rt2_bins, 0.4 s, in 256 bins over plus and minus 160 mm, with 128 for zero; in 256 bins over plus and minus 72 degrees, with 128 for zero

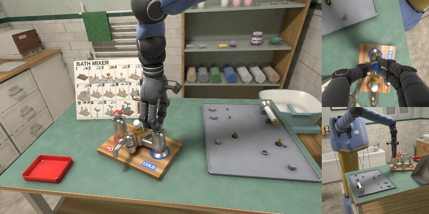R 707 -27 168, 1 0 -100, -60 80 0, 13, tips 0 -19 176, 15 16 177, -15 18 178. Base. Camera 227 146 552, 78 -31 -54, -40 -91 -6

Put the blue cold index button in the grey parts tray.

0 126 125 145 128 128 128 255 128 128 128 128 128 128 128 128 128 128 128 128
